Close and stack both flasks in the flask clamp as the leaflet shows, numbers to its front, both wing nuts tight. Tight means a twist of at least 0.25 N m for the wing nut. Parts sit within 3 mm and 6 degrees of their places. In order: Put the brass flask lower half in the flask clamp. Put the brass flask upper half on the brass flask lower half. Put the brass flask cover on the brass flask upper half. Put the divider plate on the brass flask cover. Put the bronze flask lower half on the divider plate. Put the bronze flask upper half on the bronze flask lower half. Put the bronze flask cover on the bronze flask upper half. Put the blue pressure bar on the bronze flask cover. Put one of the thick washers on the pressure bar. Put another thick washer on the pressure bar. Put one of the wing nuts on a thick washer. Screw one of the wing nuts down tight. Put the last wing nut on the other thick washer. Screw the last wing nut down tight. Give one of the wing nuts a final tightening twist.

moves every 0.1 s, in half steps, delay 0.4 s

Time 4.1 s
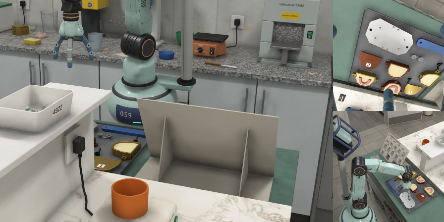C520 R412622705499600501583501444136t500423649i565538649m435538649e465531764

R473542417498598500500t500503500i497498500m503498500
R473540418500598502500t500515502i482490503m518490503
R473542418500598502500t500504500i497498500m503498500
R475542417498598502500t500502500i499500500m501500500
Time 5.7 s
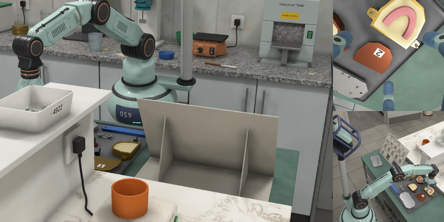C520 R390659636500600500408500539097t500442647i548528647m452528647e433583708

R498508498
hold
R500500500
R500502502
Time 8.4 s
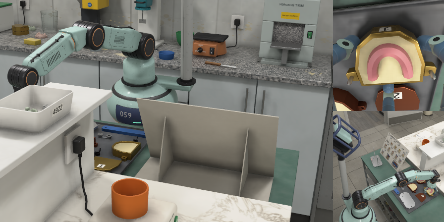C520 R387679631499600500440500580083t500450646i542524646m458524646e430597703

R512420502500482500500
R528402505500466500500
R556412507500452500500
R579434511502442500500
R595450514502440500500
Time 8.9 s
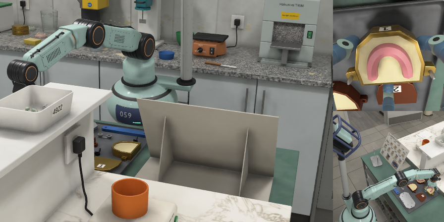C520 R388670630499600500436500577083t500450646i542524646m458524647e431592704

R601460515500442500500
R605468515500444500500
R605472513502446498500
R603474513502448498500
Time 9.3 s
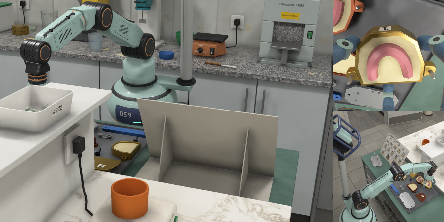C520 R403656632499600500411499545082t500450646i543524646m458524647e441575709

R603474513500448498500
R603474515500448498500
R605474515502448500500
R603476513502448500500i471481491
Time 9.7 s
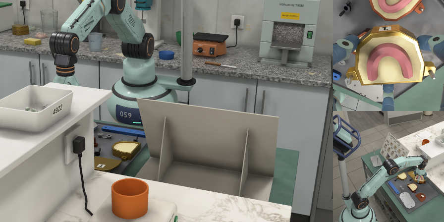C520 R426650635499600500400499505082t500450646i542524646m458524647e453562714

R605476513500448498500
R603476513500448498500
R605474515502448498500
R603474515502448498500
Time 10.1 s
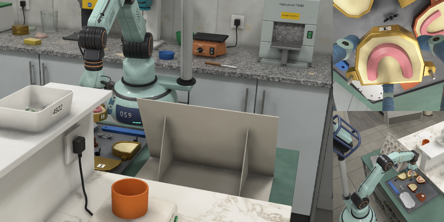C520 R449646637498600500406499465082t500450646i543524646m458524647e463555718

R601476513500448500500
R603476513500448500500
R605476515500448498500m528482491
R605476513500448498500
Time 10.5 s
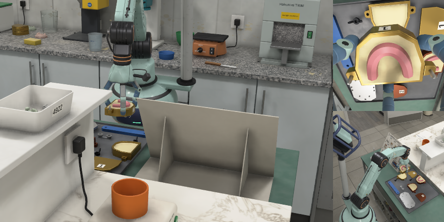C520 R472641640499600501427500432082t500449646i543523646m458524647e471551722

R603476513500448498500
R601478513500448498500
R603478515500448498500
R605480515500448500500
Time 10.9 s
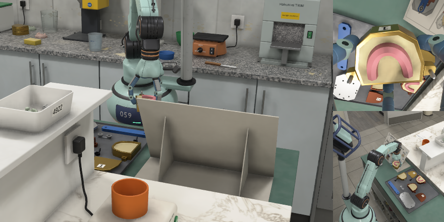C520 R495637642499600500460499409082t500449647i543523646m458523647e480549724

R603484515500448500500
R603488513500448498500
R597492512500452498500
R579494511500462498500
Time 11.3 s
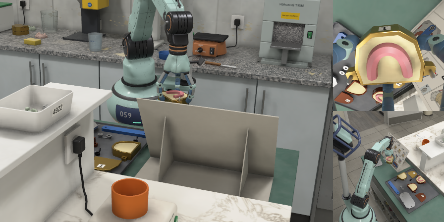C520 R517633645499600500499500400082t500449647i543523646m458523647e489550724

R557496509500472500500
R530496505500484500500
hold
hold
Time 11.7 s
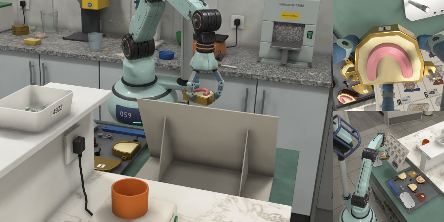C520 R538631647499600500534500406082t500449647i543523646m458523647e498554722

hold
hold
B500504500
B500511500
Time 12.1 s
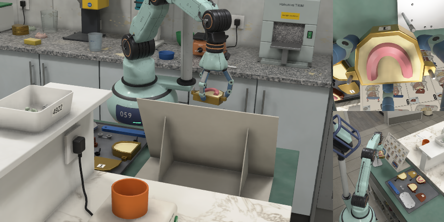C520 R542631647499600500540501408082t500449647i543523646m458523647e500556722

B500518500
B500524500
B500528500
Ri472481491m528482491 B501532500
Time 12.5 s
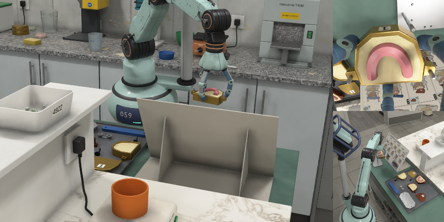C520 R543631647499600500540500408082t500449647i543523646m458523647e502555721

R502498500 B501533500
B500533499
B500530499
B500527500
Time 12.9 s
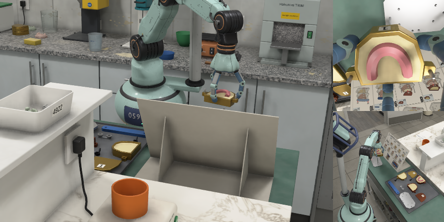C520 R555631643499600500540500408082t500449647i543523646m458523647e513555718

B500522500
B500516500
B501509500
hold
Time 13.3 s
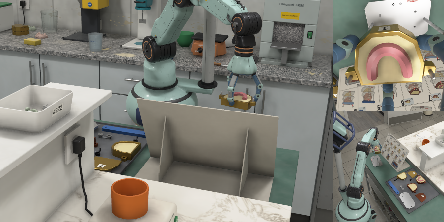C520 R568632639499600500540501408082t500449647i543523646m458523647e526556713

hold
hold
hold
hold
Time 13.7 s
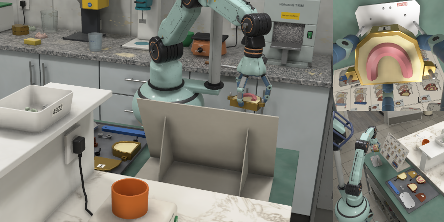C520 R573632637499600500540501408082t500449647i543523646m458523647e531556712

hold
hold
R496514499
R494538497
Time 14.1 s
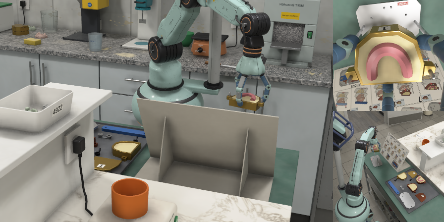C520 R572632637499600500540501408082t500449647i543523646m458523647e530556712

R496560497
R498572500
R500578502
R500580502
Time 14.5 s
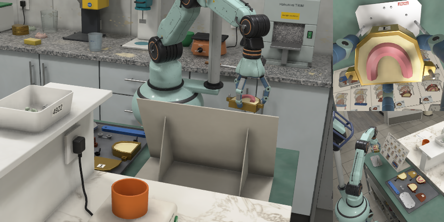C520 R572636637499600500540501408082t500449647i543523646m458523647e530556711

R500580502
R500578500i472480491m528482491
R500568500
R498556502
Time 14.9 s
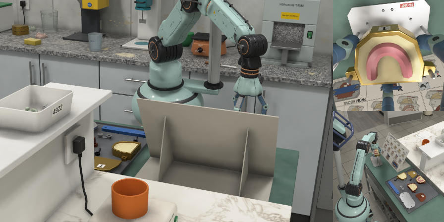C520 R571654637499600500540501408082t500449647i543523646m458523646e532561707

R498528500
R500506500
hold
hold
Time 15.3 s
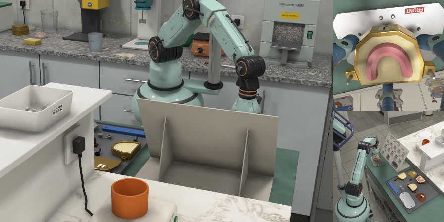C520 R571670637499600501540501408082t500449647i543523646m458523646e534566703

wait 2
R500500500
R500504498
R500508498
R500508498t500524496m527481491
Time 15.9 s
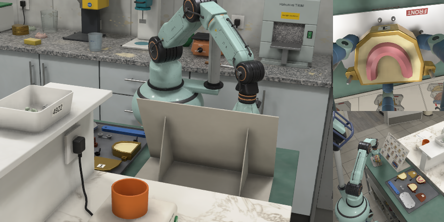C520 R572671637499600500540501408082t500449647i543523646m458523646e534567703

R500508498
R500508498
R500510500
R500508500
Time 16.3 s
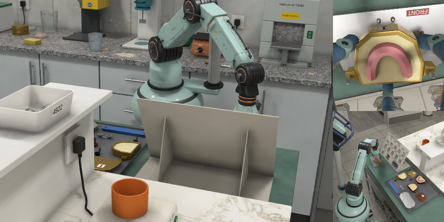C520 R572673636499600500540501408082t500449647i543523646m458523646e535568702

R500504502
hold
hold
hold
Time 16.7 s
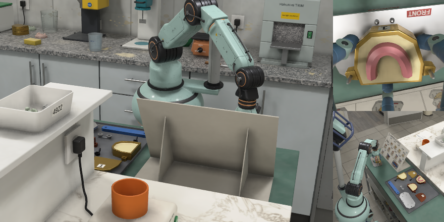C520 R572676636499600500540501408082t500449647i543523646m458522646e535570701

R500502500t500512499i486490497m514490497
Rt500499500i500500501m500500501
Rt500498500i502501500m498501500
Rt500497500i503502500m497502500
Rt500494500i507504500m493505500
Ri506505500
Rt500499500i503504500m496504500
hold
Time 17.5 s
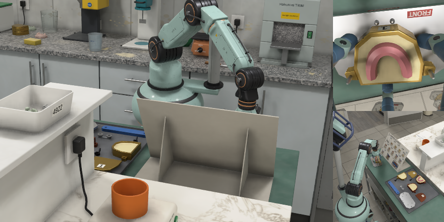C520 R572677636499600500540500408088t500445647i545524647m455524647e535570701

Rm500501500
hold
hold
hold
R500472500
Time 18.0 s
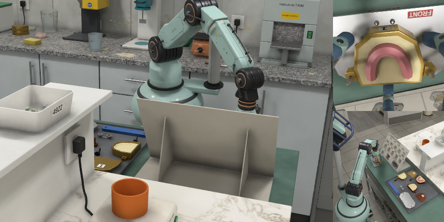C520 R572677636499600500540500408099t500443647i550529647m450529647e535570701

R500440500
R500414500
R500400500
R500394500
R498394500500500498500
R490398500500496498500
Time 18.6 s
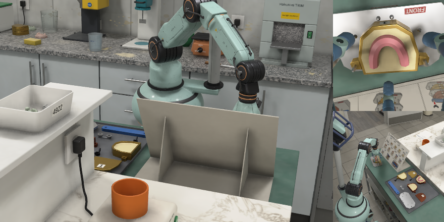C520 R572665636499600500540500408099t500443647i550529647m450529647e534565704

R474408500500488500500
R439444500500474500500
R409480497500460500500
R395496497500454500500
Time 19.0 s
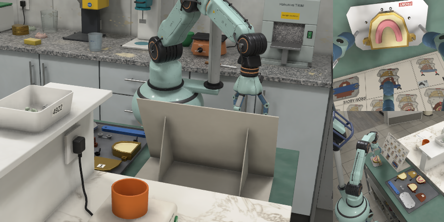C520 R571642636500600499541499409099t500443647i550529647m450529647e530557710

R393502498500454502500
R393504498500454502500
R395506499500452502500
R393512496500452502500
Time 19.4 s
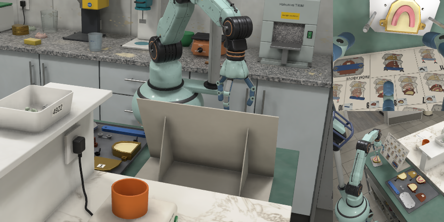C520 R553635636501600499564499423099t500443647i550529647m450529647e521550714

R393516498500452502500
R397522499500452502500
R397526499500452502500
R397532497500452502500
